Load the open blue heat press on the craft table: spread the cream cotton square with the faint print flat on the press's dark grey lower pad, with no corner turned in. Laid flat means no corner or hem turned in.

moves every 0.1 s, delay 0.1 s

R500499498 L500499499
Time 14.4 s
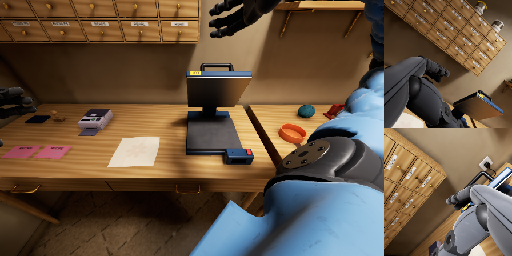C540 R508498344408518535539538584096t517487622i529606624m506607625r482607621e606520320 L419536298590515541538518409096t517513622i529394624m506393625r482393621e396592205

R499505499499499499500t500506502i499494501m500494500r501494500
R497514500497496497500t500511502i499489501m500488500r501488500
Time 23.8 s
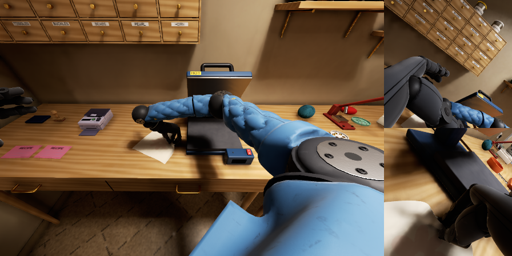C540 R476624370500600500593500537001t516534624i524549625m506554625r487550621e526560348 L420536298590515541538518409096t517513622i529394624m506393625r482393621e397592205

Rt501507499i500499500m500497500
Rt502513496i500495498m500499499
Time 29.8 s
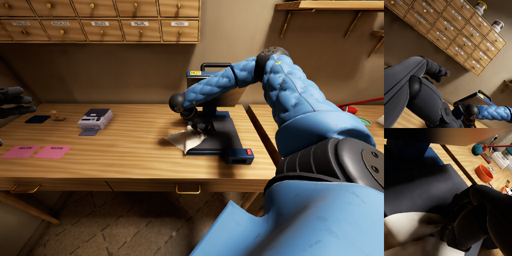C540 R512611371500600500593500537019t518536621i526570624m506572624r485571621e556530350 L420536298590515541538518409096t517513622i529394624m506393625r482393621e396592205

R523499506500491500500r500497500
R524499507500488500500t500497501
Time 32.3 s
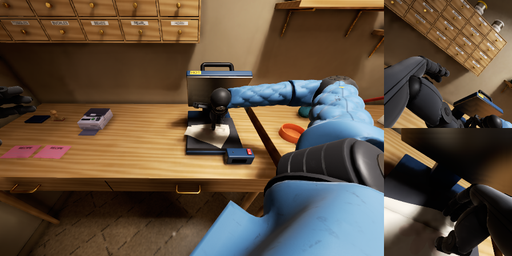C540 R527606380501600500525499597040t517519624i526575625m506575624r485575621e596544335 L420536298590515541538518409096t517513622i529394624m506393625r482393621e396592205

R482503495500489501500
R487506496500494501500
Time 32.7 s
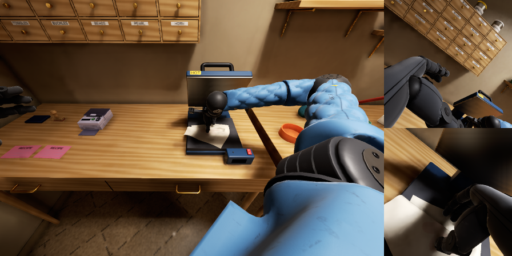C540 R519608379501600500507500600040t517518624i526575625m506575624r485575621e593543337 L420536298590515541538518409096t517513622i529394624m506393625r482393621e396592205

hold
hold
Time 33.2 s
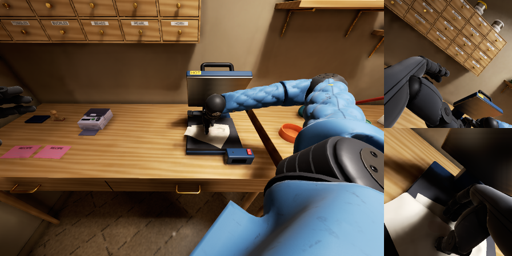C540 R518611378501600500507500600040t517518624i526575625m506575624r485575621e592543338 L420536298590515541538518409096t517513622i529394624m506393625r482393621e396592205

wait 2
R500499499
R500500499
R500501499
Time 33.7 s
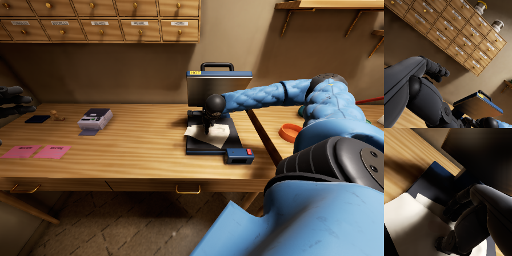C540 R518611379500600500507500600040t517518624i526575625m506575624r485575621e592543338 L420536298590515541538518409096t517513622i529394624m506393625r482393621e396592205

R500502498
R500503498t500495500i501506499m500505500r499506500
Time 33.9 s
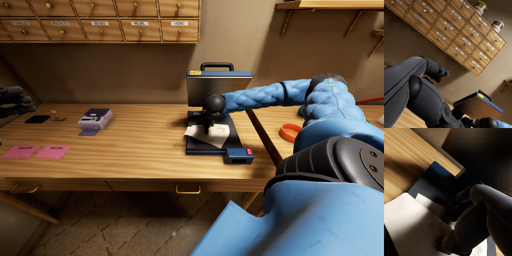C540 R518611379500600500507499600040t517518624i526574625m506575624r485575621e592543338 L420536298590515541538518409096t517513622i529394624m506393625r482393621e396592205

R500502499500500500500t500488500i501514499m500511500r499511500
R501502499t501479499i502521499m500515500r499515500
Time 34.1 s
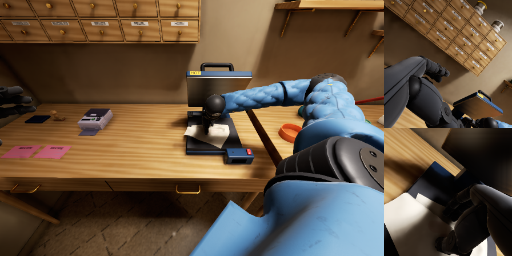C540 R518611379500600501507499600043t516518623i526577624m506578624r485578621e592543338 L420536298590515541538518409096t517513622i529394624m506393625r482393621e396592205

Rt501472498i502518500m500517500r498517500
R502502498501500500500t501471496i501515501m500521500r498517500
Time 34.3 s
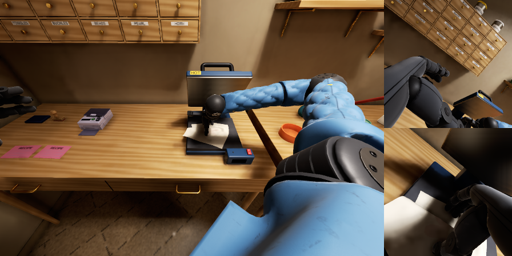C540 R518611379500600500507499600068t517505623i528592624m506587624r484588621e592543338 L420536298590515541538518409096t517513622i529394624m506393625r482393621e396592205

R502501499t500482496i501506501m500520499r499512500
R501501500t500498500m500516499
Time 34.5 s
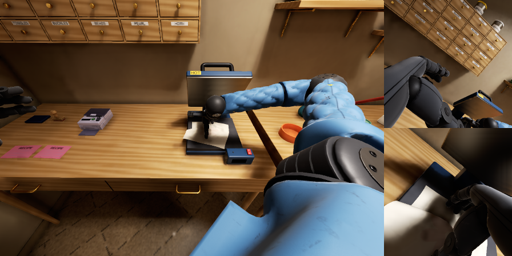C540 R518611379500600502507498600096t517486621i529601624m506600624r483599622e592543338 L420536298590515541538518409096t517513622i529394624m506393625r482393621e396592205

R501501500500500500500t500506502i500501500m500509499
R501501499t500507503m500504500
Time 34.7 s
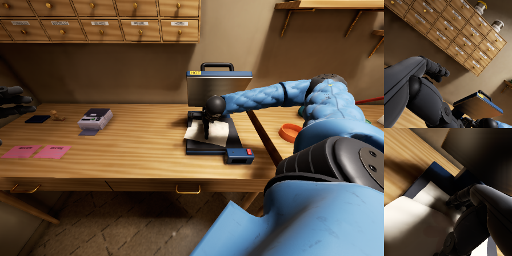C540 R518612379500600502507498600096t517485621i529602625m506610623r482602622e592543338 L420536298590515541538518409096t517513622i529394624m506393625r482393621e396592205

R501501499500500500500t500505502m500495501
Rt500505502m500492501
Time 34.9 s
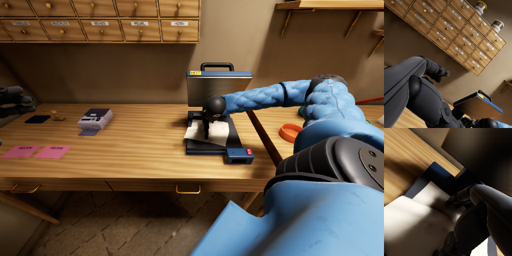C540 R518612379500600502506498600096t517487622i529603625m506612623r482602622e592543338 L420536298590515541538518409096t517513622i529394624m506393625r482393621e396592205

R502502500501500500500t500503501i500498501m500496501r500499499
Rt500511503i500493502m500495501r500496499
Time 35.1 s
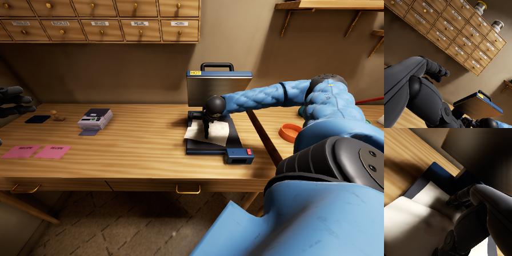C540 R518611380500600502506498600096t517488622i529603625m506607624r482602622e592543338 L420536298590515541538518409096t517513622i529394624m506393625r482393621e396592205

R502501499t500519504i499488502m500494501 L500499499
R502502500t500523504i499488502m500493501
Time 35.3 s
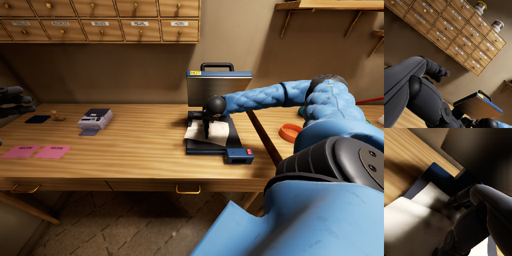C540 R519611380500600502506498600096t517489623i528598626m506605624r483600621e592544338 L420536298590515541538518409096t517513622i529394624m506393625r482393621e396592205

R502502500501500500500t500516503i500493500m500494501r500496500
Rt501506501i500500498m500497500r500496500
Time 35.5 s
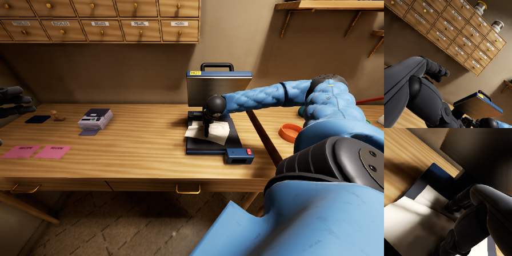C540 R518611380500600502506498600077t516500625i527588628m506600625r483598621e593544338 L420536298590515541538518409096t517513622i529394624m506393625r482393621e396592205

R502503500502501499500t501500500i501505497m500500499r500496500
R503502500t501497499i501506497
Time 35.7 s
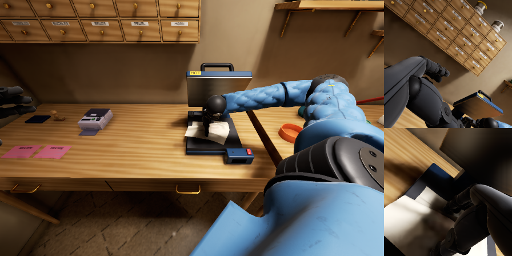C540 R519611380499600503506497600075t516501625i527587628m506598625r483595621e593544338 L419536298590515541538518409096t517513622i529394624m506393625r482393621e396592205

Rt501495499i501506498r500497500
R502501499502500500500t500495499
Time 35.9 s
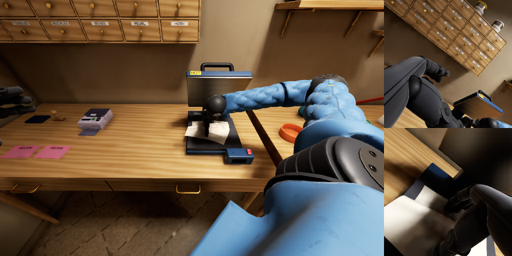C540 R519611380500600503507497600080t517499625i528592625m506599624r483594621e593543338 L419536298590515541538518409096t517513622i529394624m506393625r482393621e396592205

Rr500497500
hold
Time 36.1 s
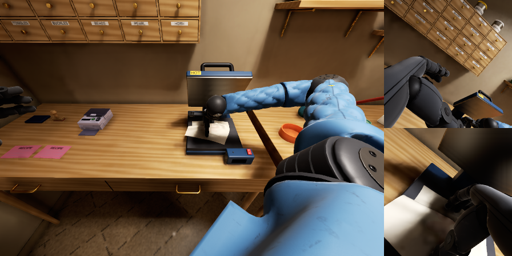C540 R519611380500600504507496600084t517496624i528594625m506600624r483592621e593544338 L420536298590515541538518409096t517513622i529394624m506393625r482393621e396592205

hold
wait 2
R501500498503500500500
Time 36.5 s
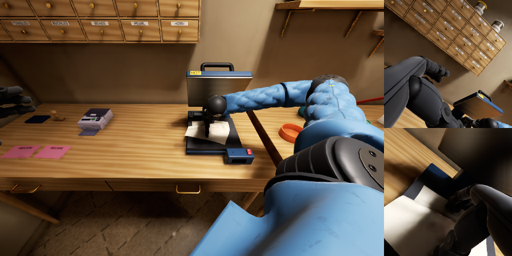C540 R519611380500600504507496600086t517495624i528594625m506600624r483591620e593544338 L420536298590515541538518409096t517513622i529394624m506393625r482393621e396592205

R501498496508500499500
R504498492509498499500
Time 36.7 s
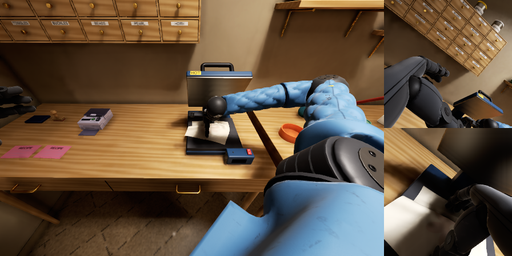C540 R519610380500600507507493599086t517494624i528594625m506600624r483591621e593544337 L420536298590515541538518409096t517513622i529394624m506393625r482393621e396592205

R507500488507494499500t500498500i501506500m500501500r499510501
R509502486504492499500t500495499i501508500m500503500
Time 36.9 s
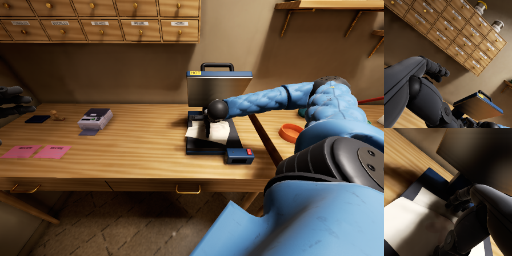C540 R520610379500599513505487599086t517494624i528594625m506600624r483591621e594544337 L420536298590515541538518409096t517513622i529394624m506393625r482393621e396592205

R510503485502490500500r499508500
R509503486501489500500t500496499r500504499
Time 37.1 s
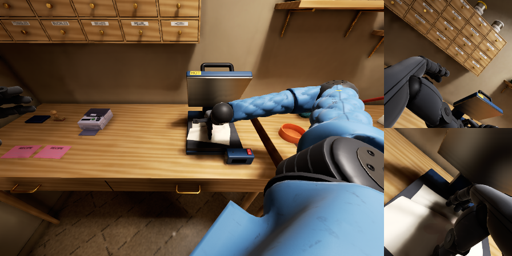C540 R521609376499599515498485599093t517492623i529601625m506601624r483600622e598546334 L420536298590515541538518409096t517513622i529394624m506393625r482393621e396592205

R508502487501490500500m500501500
R506502490501493500500r500502500
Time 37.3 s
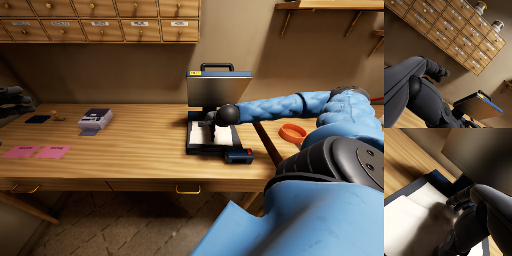C540 R523610374498599515490485598096t517490623i529602625m506602624r482602621e602548330 L419536298590515541538518409096t517513622i529394624m506393625r482393621e396592205

hold
hold
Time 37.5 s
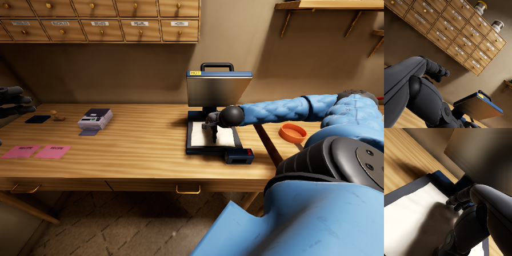C540 R524610372497599515486485598096t517489623i529602625m506603624r482603621e605549327 L419536298590515541538518409096t517513622i529394624m506393625r482393621e396592205

Rt500501500
hold
R499495499
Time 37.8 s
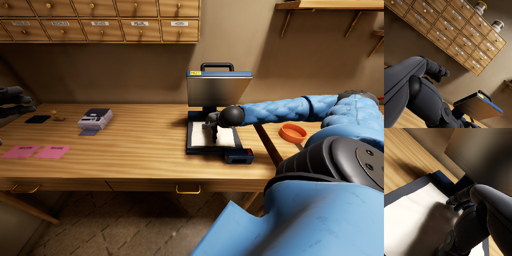C540 R524610372497599515486485598096t517489622i529602625m506603624r482603621e606550327 L419536298590515541538518409096t517513622i529394623m506393625r482393621e396592205

R496487498
R488480496t500498499i500504499m500504500r500503500
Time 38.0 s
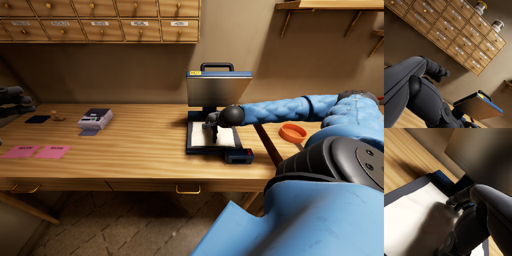C540 R524609372497599514486485598096t517490622i529602625m506603624r482603621e605549327 L419536298590515541538518409096t517513622i529394624m506393625r482393621e396592205

R479475493t500497499r500504500
R468475490505501501500
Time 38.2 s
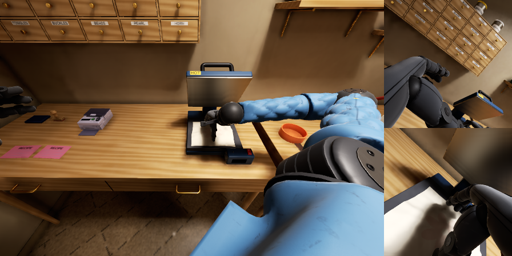C540 R521605371497599515486484598096t517490622i529603624m506604624r482604621e604549328 L420536298590515541538518409096t517513622i529394624m506393625r482393621e396592205

R459479485511503503500
R454483481515505505500
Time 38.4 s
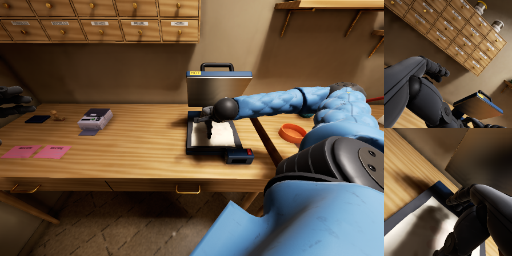C540 R515600370497598518487481597096t517488622i529605624m506606624r482607621e598546333 L420536298590515541538518409096t517513622i529394624m506393625r482393621e396592205

R451486480516505506500
R450487480516505507500
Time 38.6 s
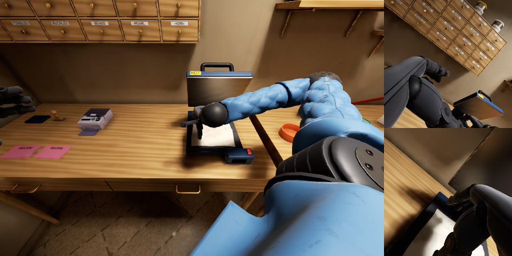C540 R504596366494595530491470595096t517487622i529605624m506606624r482607621e586541342 L420536298590515541538518409096t517513622i529394624m506393625r482393621e396592205

R451487480517505507500
R455489481515504506500e416490510
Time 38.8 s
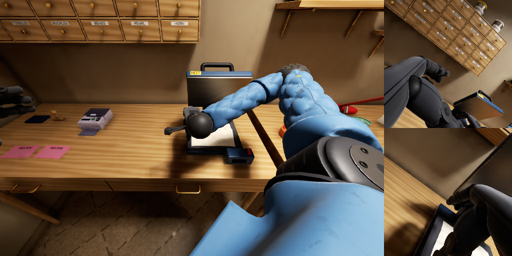C540 R493593362491591541497458591096t517487622i529605624m506607624r482607621e568539349 L420536298590515541538518409096t517513622i529394624m506393625r482393621e396592205

R462491483512503505500e418466497
R469491486510503504500e421451484
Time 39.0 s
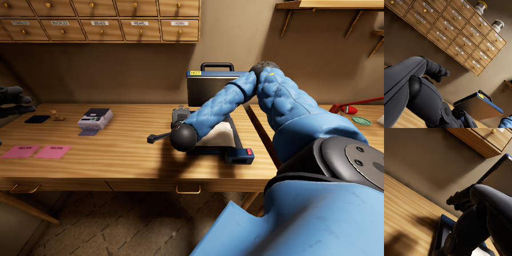C540 R483591359488584552502448585096t517487622i529605624m506607624r482607621e550537351 L420536298590515541538518409096t517513622i529394624m506393625r482393621e396592205

R470491488510504504500e423454474
R467491487511504504500e425467465
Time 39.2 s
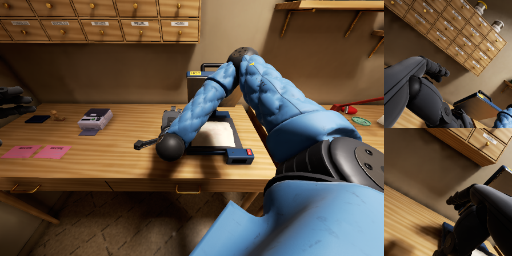C540 R476589356486579559506441580096t517487622i529605624m506607624r482607621e532527348 L420536298590515541538518409096t517513622i529394624m506393625r482393621e396592205

R467490487511504504500e435478462
R470490487510503504500e446485462
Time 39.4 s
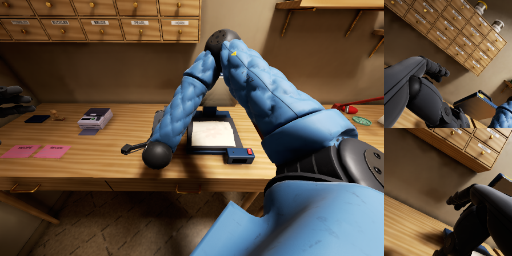C540 R469587354486574566510434575096t517487622i529605624m506607624r482607621e516519341 L420536298590515541538518409096t517513622i529394624m506393625r482393621e397592205

R475495489508503503500e458495468
R479494491507502503500e469499474
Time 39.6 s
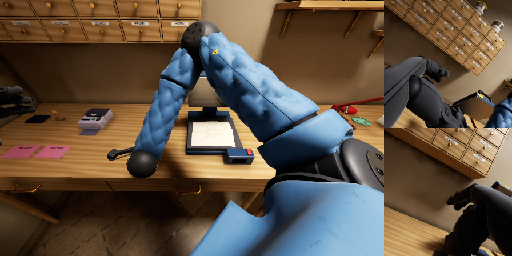C540 R462585352486567572514429569096t517487622i529605624m506607624r482607621e504515333 L420536298590515541538518409096t517513622i529394623m506393625r482393621e397592205

R486496493505501502500e480502483
Re491499491
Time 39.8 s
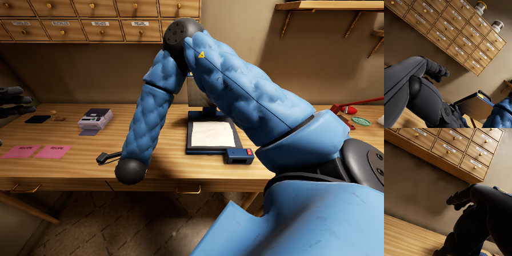C540 R457584350486563577517425564096t517487622i529605624m506607624r482607621e497515327 L420536298590515541538518409096t517513622i529394623m506393625r482393621e397592205

hold
hold
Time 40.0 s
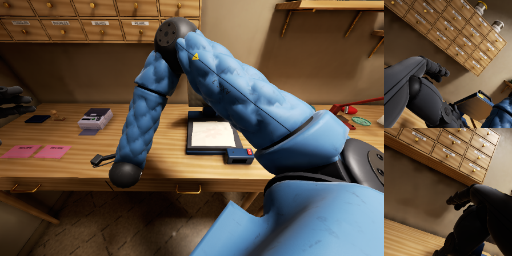C540 R455584349486561578518424563096t517487622i529605624m506607624r482607621e495514325 L420536298590515541538518409096t517513622i529394623m506393625r482393621e397592205

R501500499500500500500
hold
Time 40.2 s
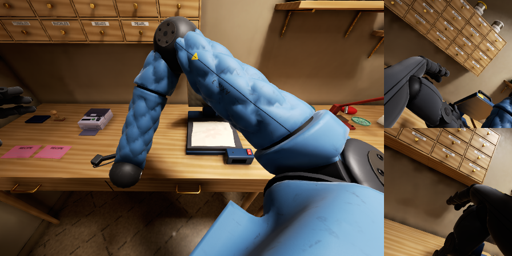C540 R455584349485561578518424563096t517487622i529605624m506607624r482607621e495514325 L420536298590515541538518409096t517513622i529394623m506393625r482393621e397592205

hold
hold
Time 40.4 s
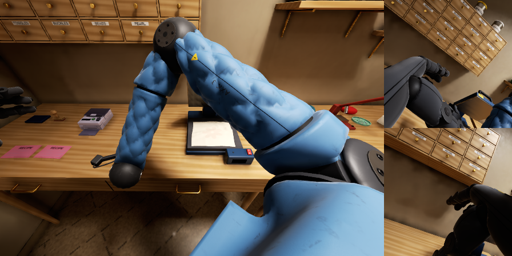C540 R455584349486561578518424563096t517487622i529605624m506607624r482607621e495514324 L420536298590515541538518409096t517513622i529394623m506393625r482393621e397592205

hold
hold
